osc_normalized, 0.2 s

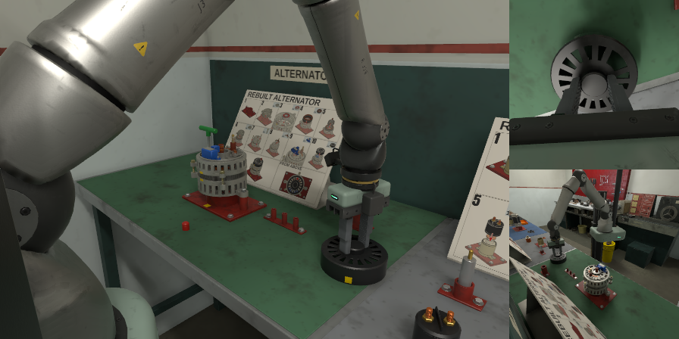R 243 -479 50, 0 0 -100, 18 -98 0, 36. Base. Camera -272 -118 404, 90 -29 -32, -31 -95 -1

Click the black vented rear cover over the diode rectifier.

[0.006, 0.003, 0.038, 0.000, 0.000, 0.000, 0.52, 0.000, 0.000, 0.000]
